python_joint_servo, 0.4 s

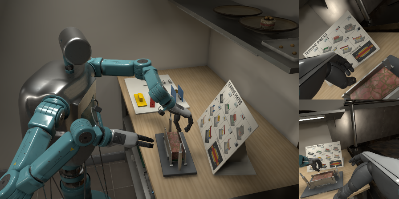R joints -4 71 43 132 92 -66 66, 420 -303 270, 20 74 -64, 97 -26 0, 96, tips 15 -12 123, 24 105 124, 6 106 125. L joints 100 4 -90 78 51 -86 88, 596 -24 130, 7 -2 -100, -98 -21 -6, 15, tips 15 -32 124, 24 -62 125, 6 -62 126. Torso joints 289. Base. Camera 565 -1090 893, -10 86 -50, 99 12 0
right.servo_j([-0.077, 1.235, 0.756, 2.299, 1.604, -1.145, 1.154])
right.gripper.move(0.096)
right.move_thumb(0.015, -0.012, 0.123)
right.move_index(0.024, 0.105, 0.124)
right.move_middle(0.006, 0.106, 0.125)
left.servo_j([1.741, 0.070, -1.577, 1.360, 0.895, -1.502, 1.538])
left.gripper.move(0.015)
left.move_thumb(0.015, -0.032, 0.124)
left.move_index(0.024, -0.062, 0.125)
left.move_middle(0.006, -0.062, 0.126)
torso.move(0.289)
base.move(0.000, 0.000, 0.000)

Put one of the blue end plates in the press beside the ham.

right.servo_j([-0.073, 1.240, 0.762, 2.298, 1.610, -1.149, 1.157])
left.servo_j([1.765, 0.427, -1.531, 1.606, 0.948, -1.394, 1.506])
left.move_thumb(0.015, -0.031, 0.124)
left.move_middle(0.006, -0.061, 0.126)
torso.move(0.286)
